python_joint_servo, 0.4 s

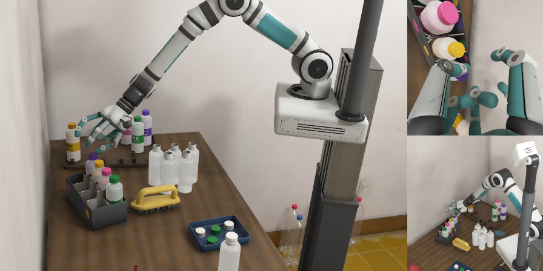R joints -15 49 93 101 22 -61, 741 276 188, 51 52 -69, 86 -40 33, 60, tips 0 -29 147, 55 -17 147, 34 46 146, -17 22 147, 20 7 93. Torso joints 889. Base. Camera 226 1565 854, 11 -90 -41, -99 -15 6
arm.servo_j([-0.256, 0.856, 1.629, 1.768, 0.392, -1.072])
arm.gripper.move(0.060)
arm.move_thumb(0.000, -0.029, 0.147)
arm.move_index(0.055, -0.017, 0.147)
arm.move_middle(0.034, 0.046, 0.146)
arm.move_ring(-0.017, 0.022, 0.147)
arm.move_little(0.020, 0.007, 0.093)
torso.move(0.889)
base.move(0.000, 0.000, 0.000)

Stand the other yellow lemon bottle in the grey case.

arm.servo_j([-0.174, 0.863, 1.550, 1.575, 0.394, -0.840])
arm.move_thumb(0.000, -0.028, 0.146)
arm.move_index(0.055, -0.018, 0.147)
arm.move_middle(0.033, 0.046, 0.146)
arm.move_ring(-0.017, 0.023, 0.147)
